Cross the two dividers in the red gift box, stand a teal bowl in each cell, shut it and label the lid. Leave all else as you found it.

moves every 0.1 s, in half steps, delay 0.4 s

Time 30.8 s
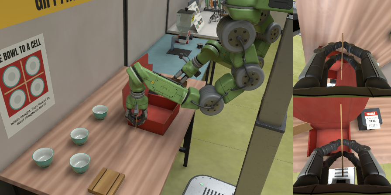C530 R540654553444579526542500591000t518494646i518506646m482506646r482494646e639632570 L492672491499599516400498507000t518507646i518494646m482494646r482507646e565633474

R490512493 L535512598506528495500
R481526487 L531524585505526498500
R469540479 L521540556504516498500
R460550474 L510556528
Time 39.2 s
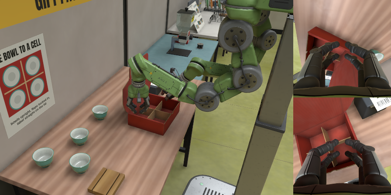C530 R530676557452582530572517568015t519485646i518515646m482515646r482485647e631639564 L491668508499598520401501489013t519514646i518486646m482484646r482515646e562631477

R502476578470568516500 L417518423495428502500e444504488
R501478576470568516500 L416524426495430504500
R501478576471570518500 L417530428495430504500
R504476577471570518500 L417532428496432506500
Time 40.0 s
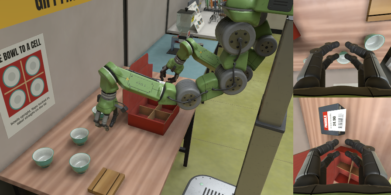C530 R530667590463588530581546465015t519485646i518515646m482515646r482485647e624641560 L456670474486599506460500409013t519514646i518486646m482485646r482515646e540626472

R503478580472570521500 L458518466499466507500
R506476581472568521500 L479508483498482505500
R506476581473568523500
R506476581473568523500
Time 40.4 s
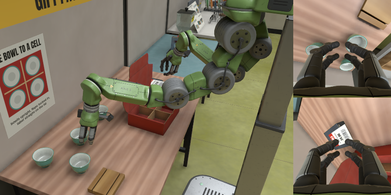C530 R531663606465589528546543422015t519485646i518515646m482515646r482485647e617641562 L440677460482598497504498400013t519514646i518486646m482485646r482515646e527623468

R505478579475568522500
R505478575477564521500
R505482566480556520500
R502484549485542516500
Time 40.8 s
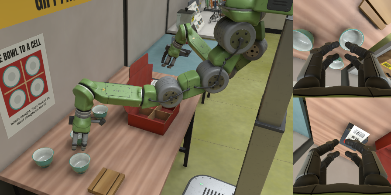C530 R531658623465589528496528404015t519485646i518515646m482515646r482485647e609640569 L434680455480598493520497402013t519514646i518486646m482485646r482515646e523621467

R504490533489530509500
R504494518494516505500 L502498499
hold
hold
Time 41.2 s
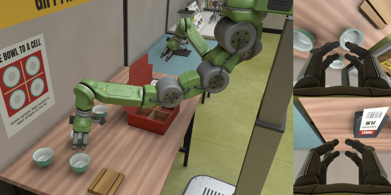C530 R531654638464589528450507413015t519485646i518515646m482515646r482485647e603638577 L434680455480598493520497402013t519514646i518486646m482485646r482515646e523622467

hold
L504518498t500505500i500495500m500496500r500504500
L504540498
L504554498
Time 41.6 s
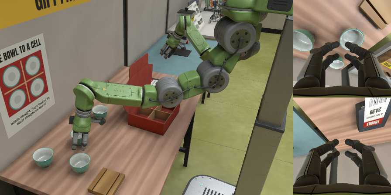C530 R531653643463589528438500421015t519485646i518515646m482515646r482485647e602638580 L434680455480598493520497402013t519514646i518486646m482485646r482515646e523621467

L502552499
L502546499
L502538499
L502518499
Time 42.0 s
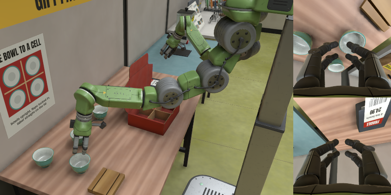C530 R531653643463589528439500421015t519485646i518515646m482515646r482485647e602638580 L434686455480598493520497402021t519519646i518482646m482482646r482518646e523623467

L504506500
hold
hold
hold
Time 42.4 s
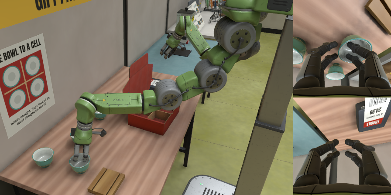C530 R531653643463589528439500421015t519485646i518515646m482515646r482485647e602638580 L434695454480598493520497402023t519519646i518481647m482481646r482519646e523624467

hold
Lt500496500i500505500m500504500r500495500
hold
Lt500496500i500505500m500504500r500495500
Lt500496500i500505500m500504500r500495500
Lt500496500i500505500m500504500r500495500
